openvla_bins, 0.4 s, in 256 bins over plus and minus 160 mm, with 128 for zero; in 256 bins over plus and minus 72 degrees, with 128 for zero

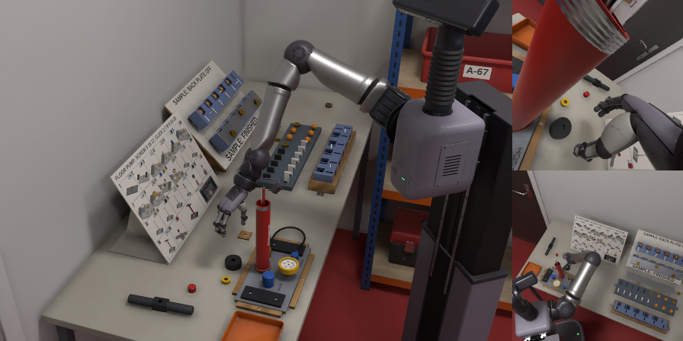R -64 154 1640, 0 84 54, -77 34 -54, 60, tips 13 3 105, 20 75 105, 6 75 105, -8 34 55. Base. Camera 1126, 0 -85 -53

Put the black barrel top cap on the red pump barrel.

122 152 138 128 103 113 189 128 128 128 128 128 128 128 128 128 128 128 128 128 128 128
